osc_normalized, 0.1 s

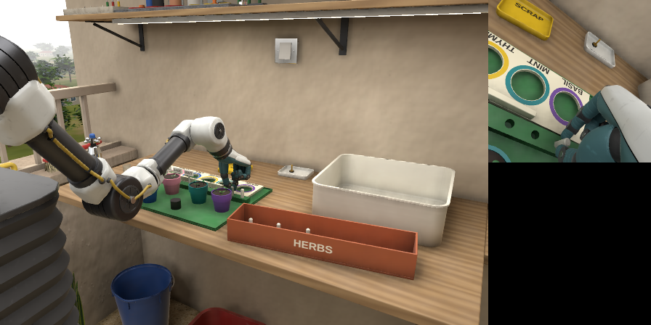R 608 -272 43, 0 0 -100, 97 -24 0, 0, tips 15 35 124, 16 56 126, 7 43 73, -9 40 65, -21 39 59. Base. Camera -349 -776 479, 85 41 -31, 43 -90 -1

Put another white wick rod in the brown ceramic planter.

[-0.002, 0.000, 0.012, 0.000, 0.000, 0.000, 1.00, 0.000, 0.000, 0.000, 0.000, 0.000, 0.000, 0.000, 0.000, 0.000, 0.000, 0.000, 0.000, 0.000, 0.000, 0.000, 0.000, 0.000, 0.000]
